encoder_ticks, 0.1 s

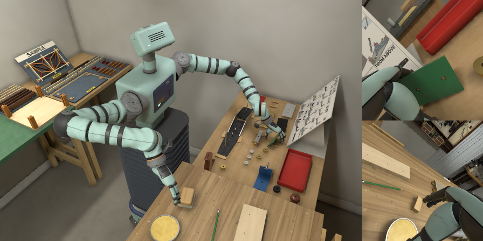R joints 60 119 -54 123 -120 71 -136, 397 -466 289, 0 0 -100, 87 -50 0, 81, tips 13 -10 103, 18 89 104, 3 90 105. L joints 68 51 -83 76 59 -52 83, 614 259 14, 1 0 -100, -99 -12 -1, 68, tips 12 0 104, 20 -79 105, 5 -83 105. Torso joints 300. Base. Camera 742 -937 1081, -40 66 -63, 87 48 -5
2725,3406,1429,3448,680,2858,502,81,13,-10,103,18,89,104,3,90,105,2819,2629,1102,2909,2725,1454,2992,68,12,0,104,20,-79,105,5,-83,105,300,0,0,2048

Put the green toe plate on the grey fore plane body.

2726,3407,1429,3449,681,2858,502,81,13,-10,103,18,89,104,3,90,105,2819,2633,1103,2916,2724,1451,2996,66,12,0,104,20,-79,105,5,-77,106,300,0,0,2048
